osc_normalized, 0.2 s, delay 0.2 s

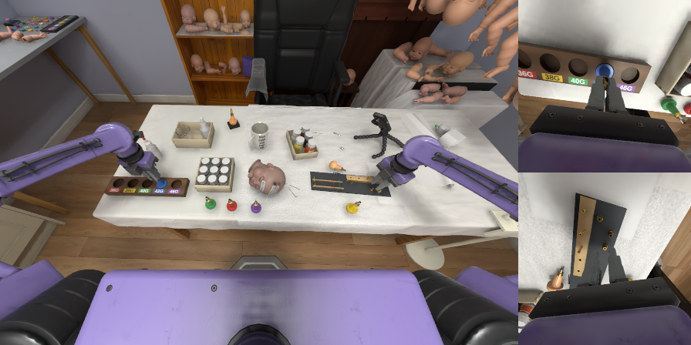R 434 -460 61, 0 0 -100, -94 -33 0, 18. L 455 398 89, 0 0 -100, -5 -100 0, 10. Base. Head 0 58. Camera 119 0 651, 53 0 -85, 0 -100 0

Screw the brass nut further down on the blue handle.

[0.000, 0.000, 0.000, 0.000, 0.000, 0.000, 0.62, 0.000, 0.000, 0.000, -0.005, -0.003, 0.048, 0.47, 0.000, 0.000, 0.000, 0.000, 0.000]
